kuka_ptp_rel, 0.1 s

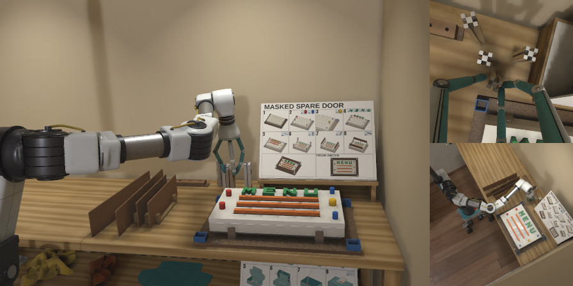R joints 84 51 -69 66 74 -91 120, 716 -517 103, 16 -5 -99, -30 -95 0, 24, tips 0 -42 200, 6 3 200, -6 3 200. Torso joints 321. Base. Camera -784 -809 609, 94 23 -25, 22 -97 -6

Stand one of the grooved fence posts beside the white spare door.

GRIP(23.8)
